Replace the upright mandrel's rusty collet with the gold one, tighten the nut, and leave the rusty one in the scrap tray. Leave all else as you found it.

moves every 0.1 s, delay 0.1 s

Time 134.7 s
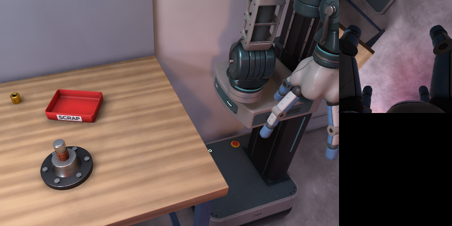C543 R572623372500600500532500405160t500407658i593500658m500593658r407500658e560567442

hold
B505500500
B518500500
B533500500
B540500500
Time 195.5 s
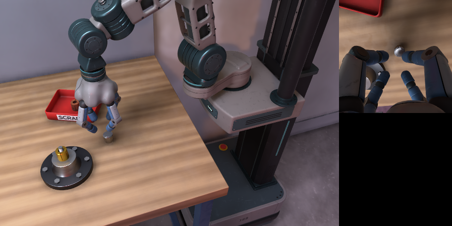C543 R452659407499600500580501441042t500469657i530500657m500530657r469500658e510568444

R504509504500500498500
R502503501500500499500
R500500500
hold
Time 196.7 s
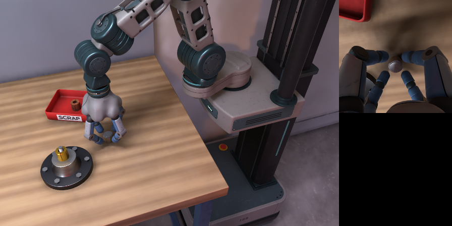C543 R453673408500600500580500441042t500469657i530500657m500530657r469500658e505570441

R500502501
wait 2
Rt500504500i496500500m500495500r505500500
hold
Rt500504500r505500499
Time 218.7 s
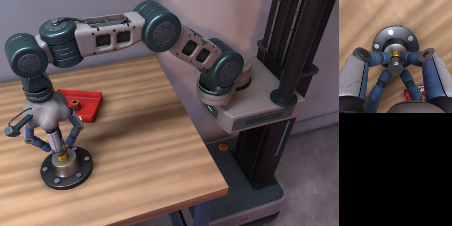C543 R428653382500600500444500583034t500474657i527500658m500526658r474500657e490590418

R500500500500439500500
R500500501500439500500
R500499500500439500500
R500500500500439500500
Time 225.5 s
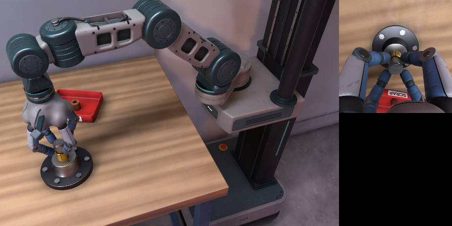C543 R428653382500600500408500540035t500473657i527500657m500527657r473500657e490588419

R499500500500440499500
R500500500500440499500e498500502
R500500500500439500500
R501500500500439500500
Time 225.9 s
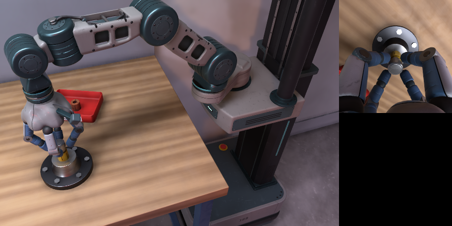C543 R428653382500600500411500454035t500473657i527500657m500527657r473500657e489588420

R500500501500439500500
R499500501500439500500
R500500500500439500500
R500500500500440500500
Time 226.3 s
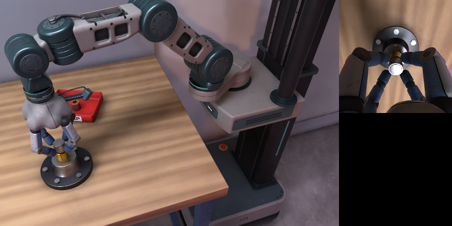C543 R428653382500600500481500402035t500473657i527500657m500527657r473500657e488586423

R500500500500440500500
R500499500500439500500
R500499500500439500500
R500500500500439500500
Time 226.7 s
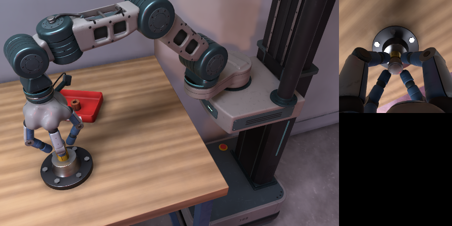C543 R428653382500600500564500423035t500473657i527500657m500527657r473500657e486585425

R500500500500439500500
R500500500500439500500e499499503
R500500501500440500500
R501500500500444500500
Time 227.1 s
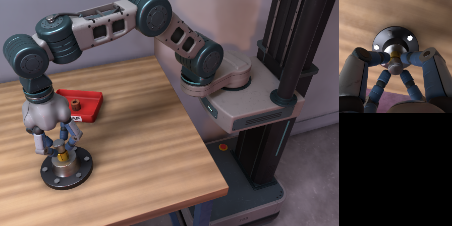C543 R428653382500600500600500502035t500473657i527500657m500527657r473500657e485585426

R500500500500464500500
R500500500499486500500
hold
hold
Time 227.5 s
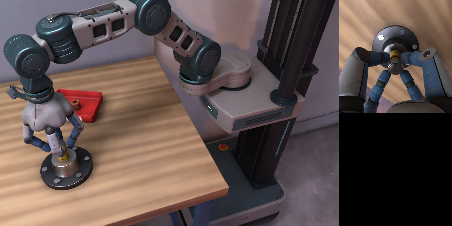C543 R428653382500600500594500534035t500473657i527500657m500527657r473500657e484585428

R499500501500502500500t500505500i496500500m500496500r505500500
hold
R500500500500503500500t500505500i496500500m500496500
R500500500500503500500t500505500i495500500m500496500r499500500
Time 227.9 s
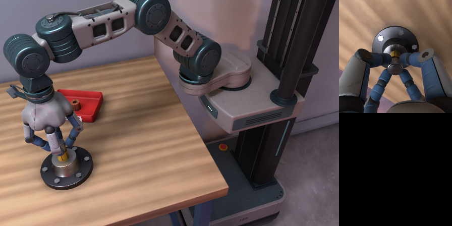C543 R428653382500600500595500531027t500477658i523500657m500524657r477500658e484585428

R500500500500504500500t500499500m500496500r499500500
R500500500500507500500t500507496i490500495m500490495r512500495
R500500500500517500500t500522487i469500480m500468480r533500480
R500500500500529500500t500530481i460500469m500459469r543500469
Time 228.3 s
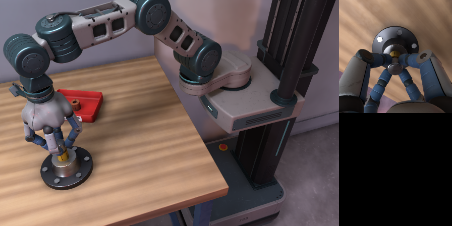C543 R428654382500600500598500518023t500479656i520500657m500521657r478500657e484585427

R500499500500542500500t500530481i459500468m500458468r543500468
R500499500500551500500t500532478i455500462m500454462r546500462
R500499500500556500500t500535475i452500457m500451456r549500457
R500499500500557500500t500536473i451500453m500450452r551500453
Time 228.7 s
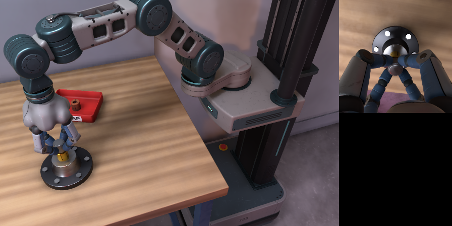C543 R428654382500600500587500451021t500480656i520500656m500520656r479500656e485585426

R500499500500557500500m500450453
R500499500501556500500t500536474e505503491
R500499500501556500500
R500499500500557500500
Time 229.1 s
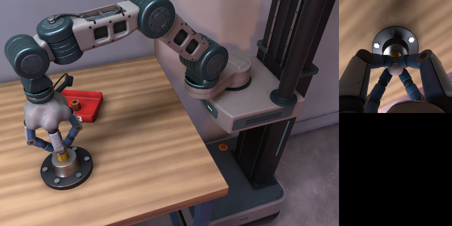C543 R428654382500600500522500403021t500480656i520500656m500520656r480500656e487586423

R500499500500557500500
R499499500500556500500
R499498500500556500500
R499498500500556500500
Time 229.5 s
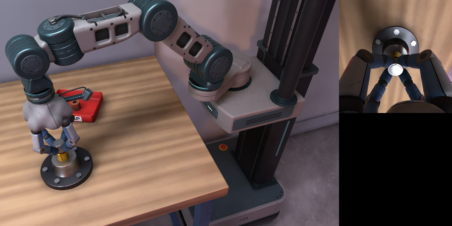C543 R428654382500600500443500418021t500480656i520500656m500520656r480500656e488586422

R499498500500557500500
R499498500500557500500e503506494
R499498500500557500500
R499498501500556500500
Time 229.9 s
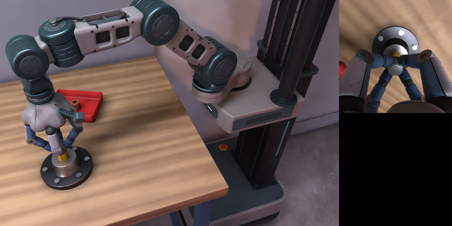C543 R428654382500600500401500487021t500480656i519500656m500520656r480500656e490588420

R499498501500556500500
R499498501500557500500
R500498501500557500500
R500498501500555500500
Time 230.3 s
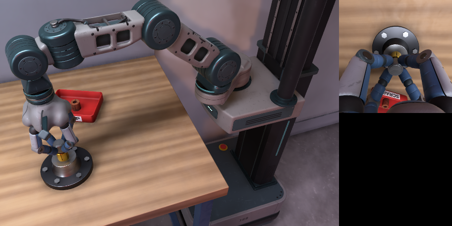C543 R428654382500600500423500564021t500480656i519500656m500520656r480500656e490590418

R500498501500546500500
R500498501500537501500
R500498501500528501500
R500498501499522500500
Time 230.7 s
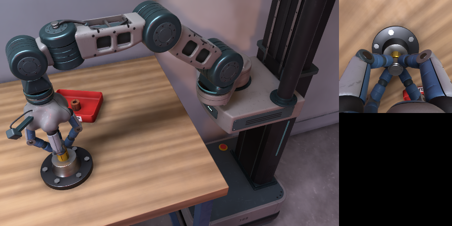C543 R428654382500600501470499595021t500480656i520500656m500520656r480500656e491591417

R500498501499519500500
R500498501500518500500
R500498501500518500500
R500498501500519500500t500535475m500450452
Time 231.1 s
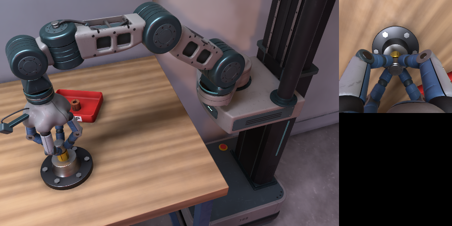C543 R428654382500600500496500600021t500480656i520500656m500520656r479500656e491591418

R500498501500520500500
R500498501500519500500
R500498501500515501500
R501498501500510501500
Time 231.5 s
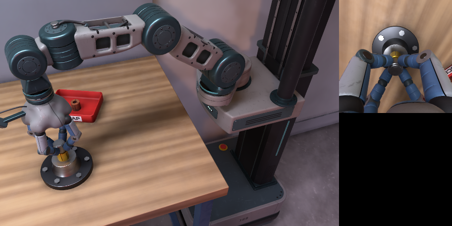C543 R428654382500600500520500598021t500480656i519500656m500521656r479500657e491592417

R501498501500508500500
R501499501500508500500
R501499501500508500500
R501498501500508500500
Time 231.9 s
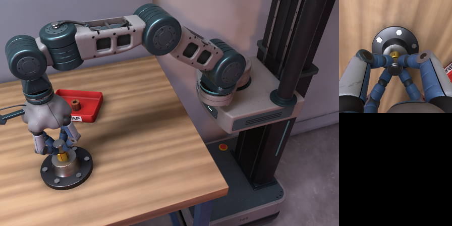C543 R428654382500600500529500596021t500480656i519500656m500520656r479500657e491592417

R501499501500512500500
R501499501500517500500
R501499500500519500500
R500499501500518500500
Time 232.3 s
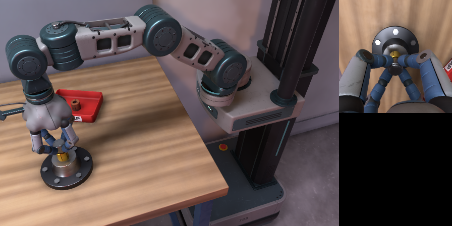C543 R428654382500600500548499588021t500481656i519500656m500520656r480500656e491593417

R500499501500515500500
R500499501500511500500
R500500501500500500500
hold
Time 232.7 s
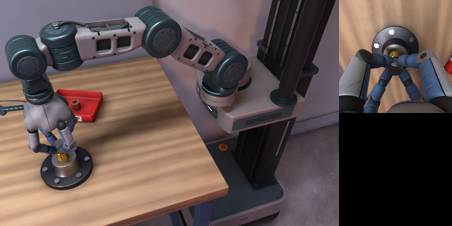C543 R428654382500600500556499583021t500481656i519500656m500520656r480500656e491593417

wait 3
Rt500533478i452500457m501451455r549500456
R500500500500501500500t500517491i473500483m500472483r528500483
R500499500500500500500t500499500i501500500m500501500r499500500
R500499500500500500500t500498500i502500500m500502500r498500500
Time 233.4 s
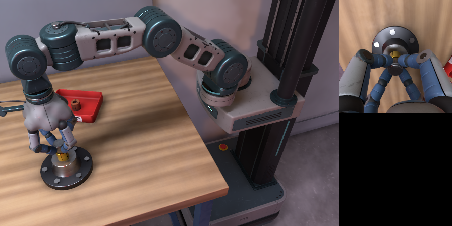C543 R428654382501600500554499584022t500480656i520500656m500521656r479500657e491593417

R500496500t500496500i504500500m500504500r496500500
R500486500t500488500i512500500m500511500r488500500
R500475501t500474500i526500500m500525500r474500499
R502463502t500467501i534500501m500533501r467500500
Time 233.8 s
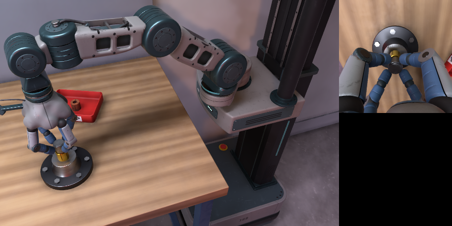C543 R428650382500600500555499584040t500470656i529500657m500529657r470500657e490592417

R505456503
R513457509
R522463516500501500500r495500500
R529471520
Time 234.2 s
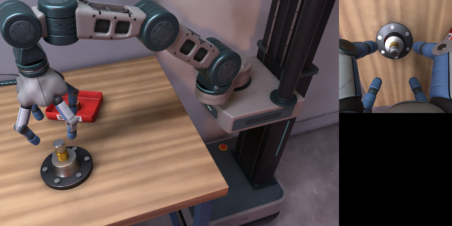C543 R431633385500600500555500584098t500441657i558500657m500558658r442500657e493586420

R529477520
R524483518m500501500
R519487514500501499500
R511493508
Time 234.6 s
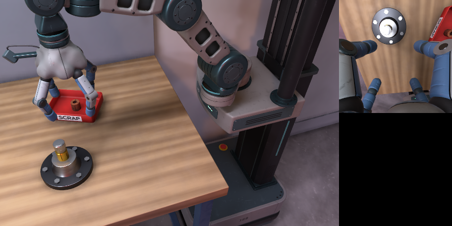C543 R442624393500600500555500583099t500441657i559500657m500559658r441500657e505578425

hold
hold
hold
hold
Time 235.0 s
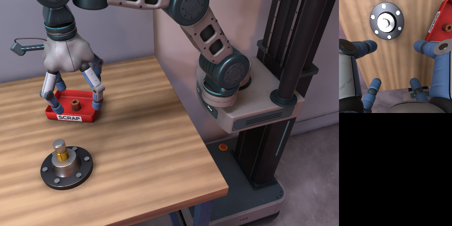C543 R444623394500600500556500583099t500441657i559500657m500559658r441500657e506577425

hold
hold
hold
hold
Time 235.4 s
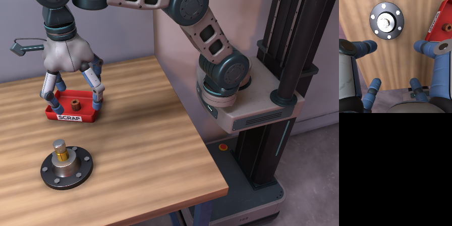C543 R444623394500600500556500583099t500441657i559500657m500559658r441500657e506577425

hold
hold
hold
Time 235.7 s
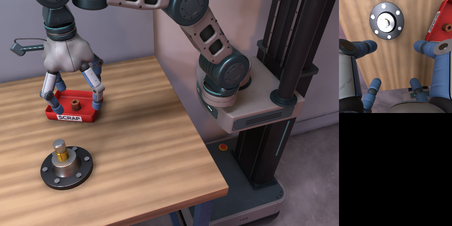C543 R444623394500600500556500583099t500441657i559500657m500559658r441500657e506577425

hold
hold
hold
hold
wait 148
done
